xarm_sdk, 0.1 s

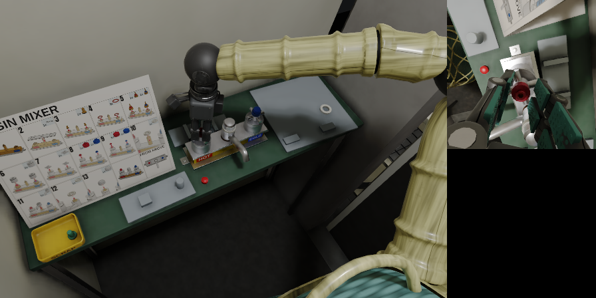R 637 6 132, 0 0 -100, 94 -35 0, 32. Base. Camera 147 155 832, 50 -22 -84, -29 -95 8
arm.set_servo_cartesian([637.0, 6.4, 131.9, 179.8, -0.2, 69.3])
arm.set_gripper_position(244)
base.move(0.0, 0.0, 0.0)

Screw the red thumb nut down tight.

arm.set_servo_cartesian([635.9, 6.2, 131.3, 179.9, -0.2, 95.8])
